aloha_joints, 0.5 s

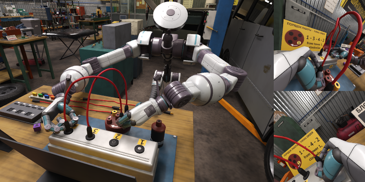R joints 108 41 -65 63 101 -22 48, 1085 -229 128, 35 88 -31, 93 -37 2, 2, tips 25 42 134, 27 73 135, 9 56 78. L joints 120 28 -80 71 104 -36 38, 967 -68 121, -13 -77 -62, -98 19 -4, 5, tips 27 -37 134, 28 -68 135, 9 -56 78. Torso joints 279. Base. Camera 1450 140 536, -85 -25 -47, -29 96 2
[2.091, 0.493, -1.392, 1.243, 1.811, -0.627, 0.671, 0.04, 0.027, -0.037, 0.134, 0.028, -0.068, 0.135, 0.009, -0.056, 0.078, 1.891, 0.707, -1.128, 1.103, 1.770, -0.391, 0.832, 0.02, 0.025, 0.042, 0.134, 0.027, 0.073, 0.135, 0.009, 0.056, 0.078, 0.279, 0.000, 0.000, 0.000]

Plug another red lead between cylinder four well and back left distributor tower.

[2.091, 0.489, -1.388, 1.236, 1.813, -0.630, 0.665, 0.07, 0.027, -0.034, 0.133, 0.027, -0.071, 0.135, 0.009, -0.056, 0.079, 1.891, 0.707, -1.126, 1.102, 1.771, -0.394, 0.831, 0.04, 0.025, 0.039, 0.134, 0.027, 0.074, 0.135, 0.009, 0.056, 0.078, 0.279, 0.000, 0.000, 0.000]
